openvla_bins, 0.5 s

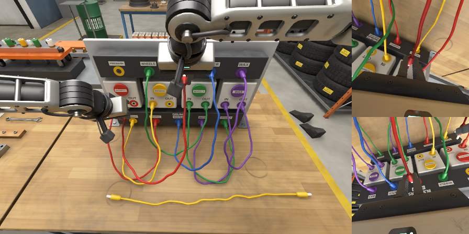R 23 -101 423, 2 22 98, -100 -2 3, 13. L -176 -2 534, 17 19 97, -98 16 14, 13. Base. Head 0 46. Camera 555, 0 -70 -72

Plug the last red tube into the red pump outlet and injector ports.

119 111 164 128 126 127 1 133 110 160 126 132 134 0 128 128 128 128 128
